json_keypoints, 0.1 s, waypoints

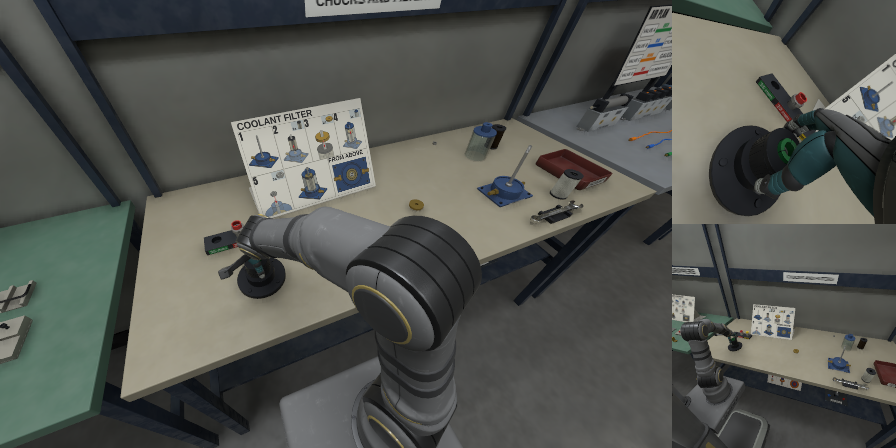R 456 165 68, -1 -1 -100, 99 15 -1, 64, tips 13 1 105, 20 78 106, 6 78 105. Base. Camera 15 129 608, 65 -26 -71, -37 -93 0
{"arm": {"points": [457.8, 166.0, 188.1, 414.8, 159.1, 68.6, 498.2, 171.6, 67.7], "thumb": [13.1, 0.9, 104.5], "index": [20.2, 77.8, 105.6], "middle": [5.6, 77.8, 105.3]}, "base": [0.0, 0.0, 0.000]}

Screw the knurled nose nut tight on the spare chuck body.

{"arm": {"points": [458.6, 164.6, 189.4, 424.8, 138.0, 69.5, 491.9, 191.0, 69.3], "thumb": [12.4, 0.2, 104.5], "index": [20.2, 78.6, 105.6], "middle": [5.1, 78.5, 105.3]}, "base": [0.1, 0.6, 0.000]}
